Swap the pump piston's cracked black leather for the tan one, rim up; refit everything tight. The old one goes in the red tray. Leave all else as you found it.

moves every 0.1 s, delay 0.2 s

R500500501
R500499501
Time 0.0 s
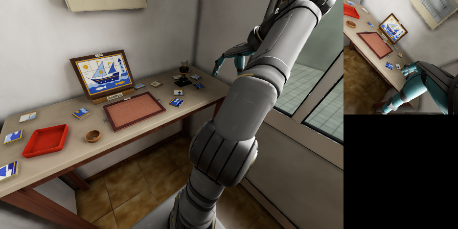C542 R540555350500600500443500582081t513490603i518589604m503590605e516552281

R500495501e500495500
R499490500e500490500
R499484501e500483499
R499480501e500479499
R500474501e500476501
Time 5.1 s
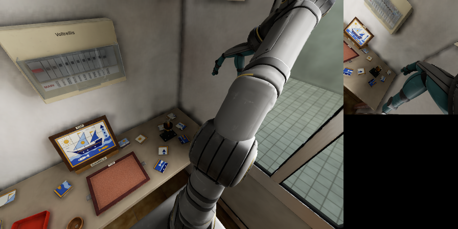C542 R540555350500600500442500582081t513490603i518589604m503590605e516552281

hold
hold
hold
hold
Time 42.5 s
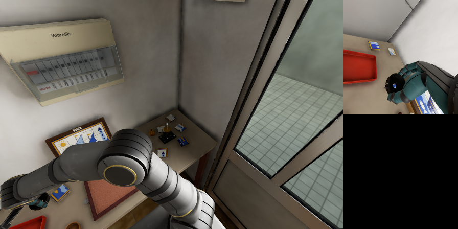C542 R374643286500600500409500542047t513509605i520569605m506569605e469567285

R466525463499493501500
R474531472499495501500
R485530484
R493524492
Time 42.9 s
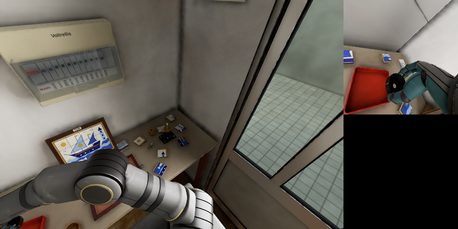C542 R360650271501600500406501533047t513509605i520569605m506569605e458579281

R499513498
hold
hold
hold
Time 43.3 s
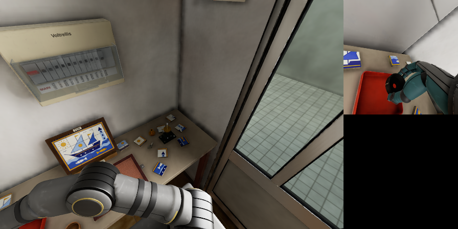C542 R357658268500600499405500532047t513509605i520569605m506569605e455583279

Rt499511499m500495500
hold
hold
hold
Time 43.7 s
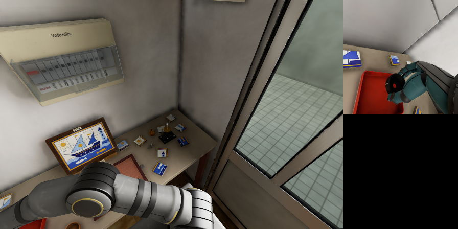C542 R357658268500600499405500532047t512509605i520569605m506569605e455583279

hold
R501499502
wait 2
Rt502510499i499494500
hold
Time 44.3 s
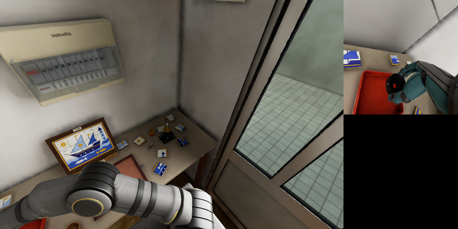C542 R357658268500600499405500532047t512510605i520569605m506569605e455583279

hold
R502503499
R504508498
R506518496
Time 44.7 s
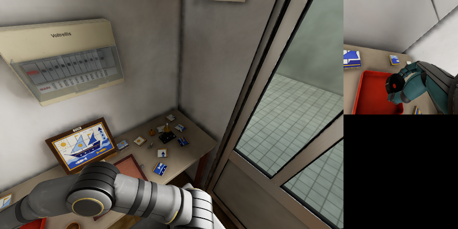C542 R357658268500600499405500532047t513509605i520569606m506569606e455583279

R507526495
R506528496
R504525499
R501518500
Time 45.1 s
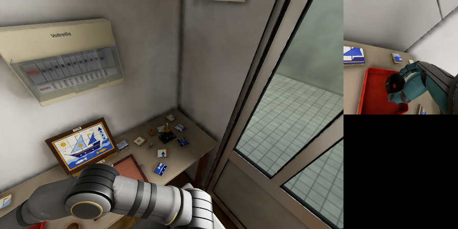C542 R359665266500600499405500532047t513509605i520569606m506569606e454585277

R500512501
R500506501
Rt500508499i499496499m500497499
Rt500503500i500498500m500499500
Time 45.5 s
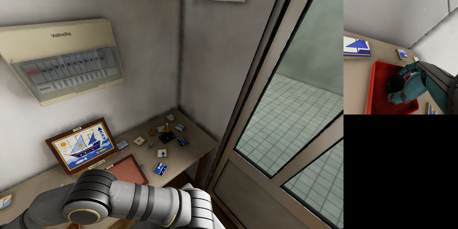C542 R359671266500600499405500532047t513509605i520569606m506569606e453587276

Rt500499500i500501500m500501500
Rt500499500i500501500m500501500
Rt500498500i500502500m500502500
Rt500498500i500503500m500503500
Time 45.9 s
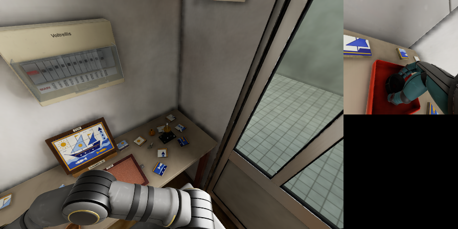C542 R359672266500600499405500532050t513507605i520570605m506570606e453587276

Rt500495500i500506500m500506500
Rt500494500i500507500m500507500
Ri500505500m500505500
hold
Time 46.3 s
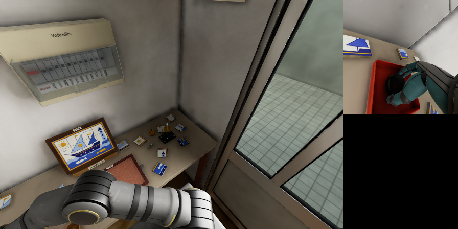C542 R359672266500600499405500532058t513504605i520574605m506575606e453587276

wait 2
R501493501
R501486501
R501471501
R502460501
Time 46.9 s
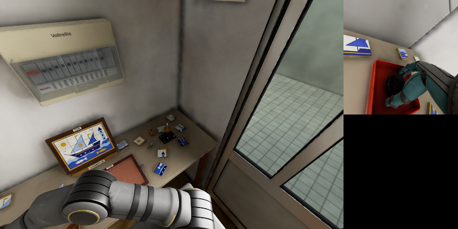C542 R359671266500600499405500532065t513500605i520578606m506578606e453586276

R504449502
R509447502t500497500i500504500m499504500
R516456504501501500500t500496500
R524471506501502500500
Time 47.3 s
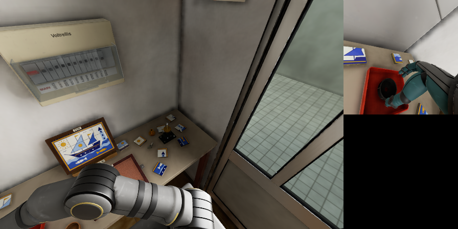C542 R360659266500600499405500532065t513500605i520578606m506578606e456581278

R536486509500503499500
R546494512500504499500
R555498514500505499500
R560499514500505500500
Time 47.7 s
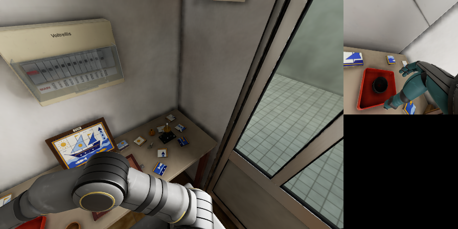C542 R369647268500600500406500534073t513496605i520582605m505582606e467568279

R559500514500505500500
R554501513500504499500
R544507511500504499500
R533515508
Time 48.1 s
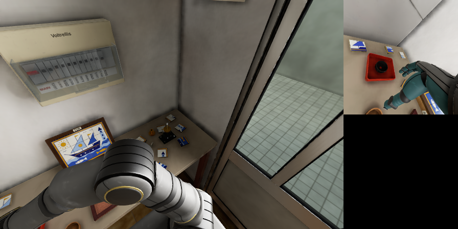C542 R389647273499600500408499540073t513496605i520582605m505582606e482558277

R521527505
R513536504500501499500
R506534502
R503526501
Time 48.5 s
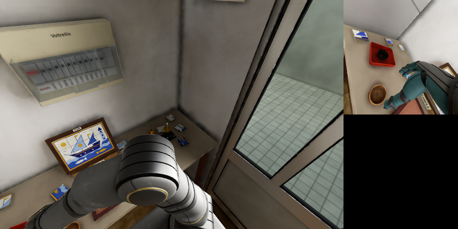C542 R399651275499600500409499542073t513496605i520582605m505582606e486556276

R501513501
hold
hold
hold
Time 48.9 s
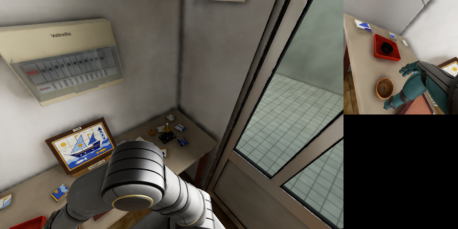C542 R401661276500600500410500543073t513496605i520582605m505582606e481559275

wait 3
R500504499
R499511497
R499520496e484509499
R499527496
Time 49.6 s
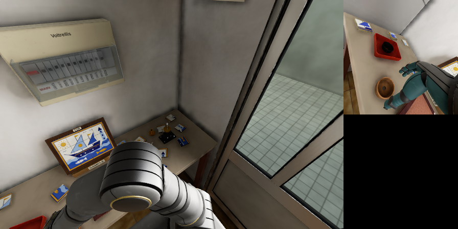C542 R401663275500600500410500543073t513496605i520582605m505582606e480559274

R500526498
R500520499
R500511501
hold
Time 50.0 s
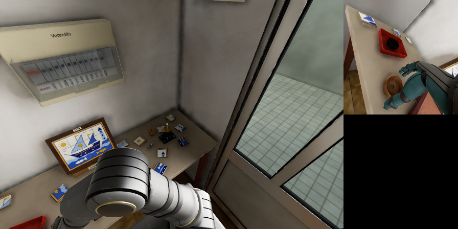C542 R401672274500600500410500543073t513496605i520582605m505582606e474563274

hold
Rt500502500i500498500m500498500
Rt500504500i500496500m500496500
Ri500496500m500496500
Rt500504500i500496500m500496500
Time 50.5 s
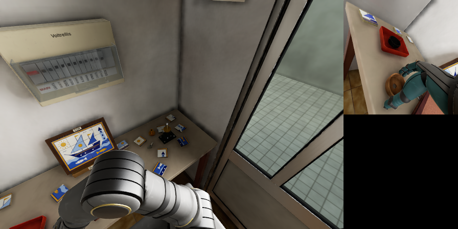C542 R400673274500600500410500543071t513497605i520581606m505581606e473564274

Rt500504500i500496500m500495500
Ri500496500
Rt500503500i500496500m500495500
Rt500503500i500496500m500495500
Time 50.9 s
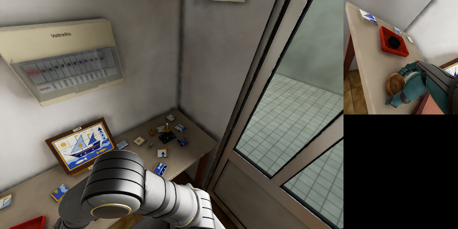C542 R400673274500600500410500543060t513503605i520575606m505575606e473564274

Rt500503500i500496500m500495500
Rt500503500i500496500m500495500
Rt500504500i500496500m500495500
Rt500499500i500495500m501500500
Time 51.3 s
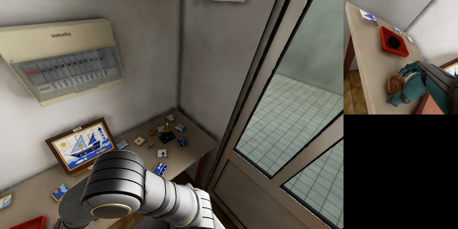C542 R400673274500600500410500543052t513505605i520570605m505569606e473564274

Ri500500499m501499500
Rt500504500i500499500m500497499
Rt500510500i500498500m500495499
Rt500513500i499495500m500495499
Rm500495499
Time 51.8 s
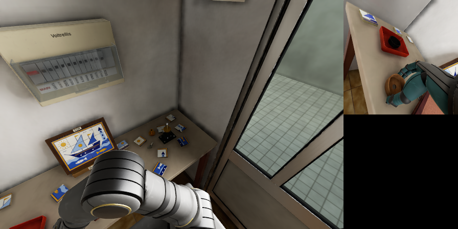C542 R400673274500600500410500543051t513505605i520569605m505568605e473564274

Rt500511499i499494499m500493498
hold
Rm500493499
hold
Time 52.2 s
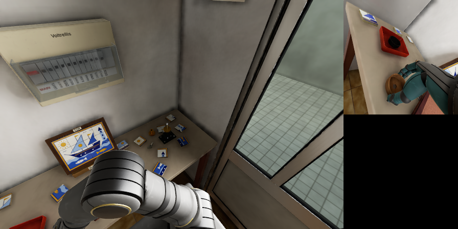C542 R400673274500600500410500543047t513507605i520567605m506567605e473564274

hold
R501493501
R501485501
R501469501
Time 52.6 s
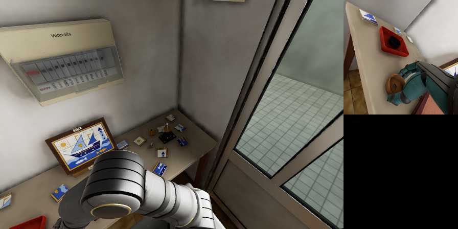C542 R400673274500600500410500543046t513507605i520566605m506566605e473564274

R500455502
R502443506500501500500
R504438511
R508439520500502500500
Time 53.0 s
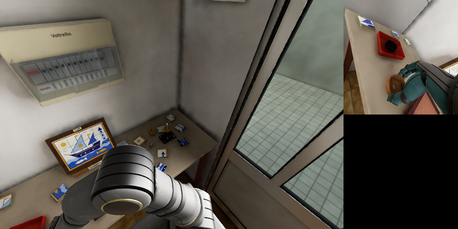C542 R401664274500600500410500543046t513508604i520566605m506566605e479560275

R511444530500503500500
R515454542500505500500
R518465551500506500500
R521478558500507499500
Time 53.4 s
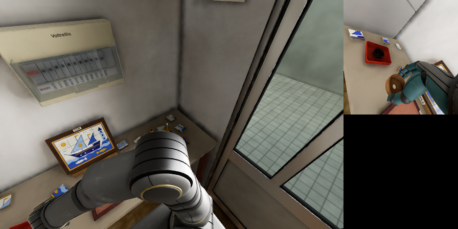C542 R403641281500600500411500546046t513508604i520566605m506566605e497553276

R523488562500507499500
R525495563500508499500
R526498563500508500500
R528499562500508500500
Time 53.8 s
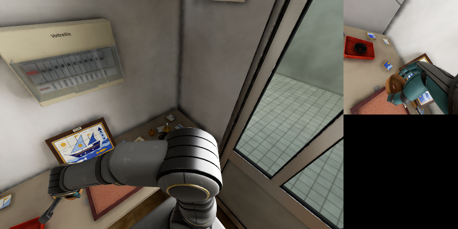C542 R410633301500600500415500553046t513508604i520566605m506566605e504552276

R529500561500508500500
R532500560500508500500
R534500558501508500500
R537500557501509500500
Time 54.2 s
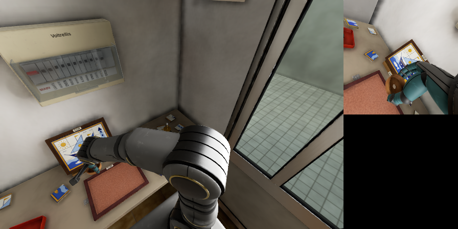C542 R420633322500600499421500561046t513508604i520566605m506566605e506552277

R539500555501509500500
R541501554500509500500
R543501553500509499500
R545501551500509499500
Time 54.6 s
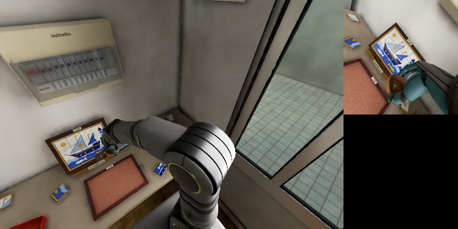C542 R433633342500600500428500569046t513508604i520566605m506566605e507552279

R547501549500509499500
R549501546500509500500
R550501544500509500500
R552501543501509500500
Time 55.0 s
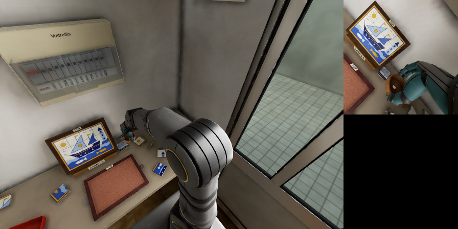C542 R449634360500600499436501576046t513508604i520566605m506566605e506552283

R553501541501509500500
R554502540501508500500
R554503539500508500500
R551506536500506499500
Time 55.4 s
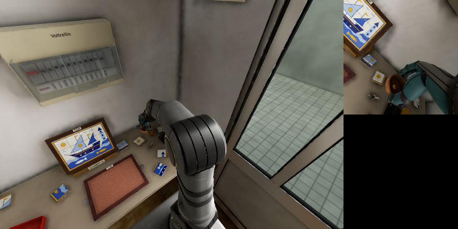C542 R467634374500600500444500583046t513508604i520566605m506566605e505553287

R546508532500505499500
R535508524
R524507517
R512504509
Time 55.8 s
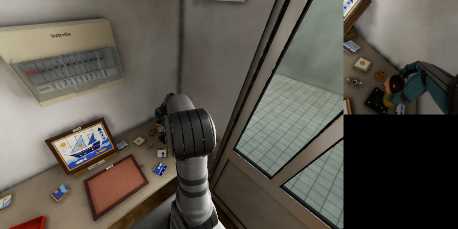C542 R483636385500600500450500587046t513508604i520566605m506566605e504555294

hold
hold
hold
hold
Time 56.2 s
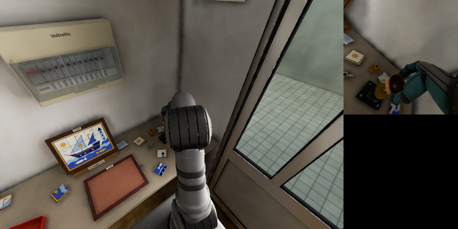C542 R490638389500600500451500587046t513508604i520566605m506566605e504556298

Ri500496500m499495499
hold
hold
hold
hold
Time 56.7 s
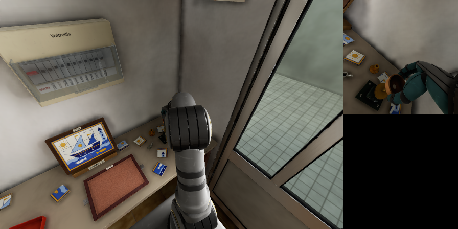C542 R489638389500600500451500587046t513508604i520566605m505566605e504556298

hold
R499500500
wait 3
R500503501
R499505501
R499505501
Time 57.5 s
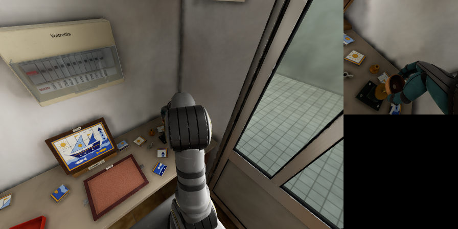C542 R489638389500600500451500587046t513508604i520566605m505566605e504556298

R499504501
R500504501
R500505500
R500507500
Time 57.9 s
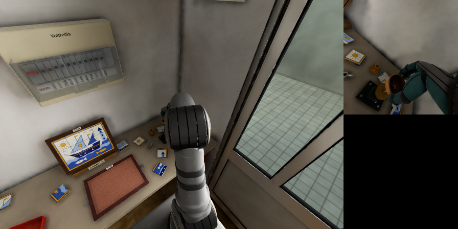C542 R489639389500600500451500587046t513508604i520566605m505566605e504556298

R500510500
R500515500
R500519500
R500522500
